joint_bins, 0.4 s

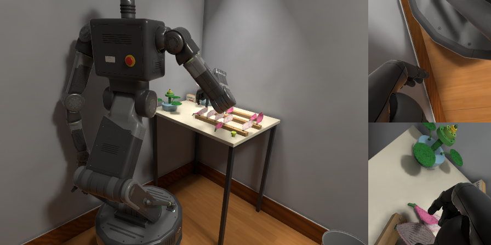R joints 10 39 -12 107 65 -76 -46, 398 -238 854, 7 -3 -100, 42 91 0, 32, tips 15 14 125, 15 79 126, 6 44 74, -10 40 66, -21 39 60. L joints -24 13 -30 33 -13 -13 43, -154 288 415, -67 10 -73, -74 -3 67, 96, tips 15 12 123, 21 -106 124, 4 -106 125, -13 -107 122, -28 -104 102. Torso joints 353. Base. Camera -910 -615 1256, 87 33 -36, 37 -93 3

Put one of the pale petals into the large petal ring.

125 123 123 112 122 141 116 86 128 128 128 128 128 128 128 128 128 128 128 128 128 128 128 128 128 128 128 128 128 128 255 128 128 128 128 128 128 128 128 128 128 128 128 128 128 128 128 128 128 128
